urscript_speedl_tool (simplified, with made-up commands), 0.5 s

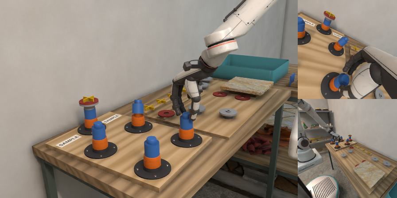R 116 406 976, -1 100 0, -52 0 86, 44, tips 21 32 177, 34 97 178, 9 98 178, -15 60 79, -31 59 72. Base. Camera 1355, -1 34 94, 100 4 0

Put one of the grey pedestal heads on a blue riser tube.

speedl(in_tool([-0.151, 0.139, -0.024, 0.00, 0.00, 0.36]), a=5)
rq_move(83)
set_thumb([0.000, -0.047, -0.002])
set_index([0.000, 0.054, -0.002])
set_middle([0.000, 0.049, 0.000])
set_ring([0.002, -0.006, 0.016])
set_little([0.001, -0.006, 0.021])
set_base([0.000, 0.000, 0.000])
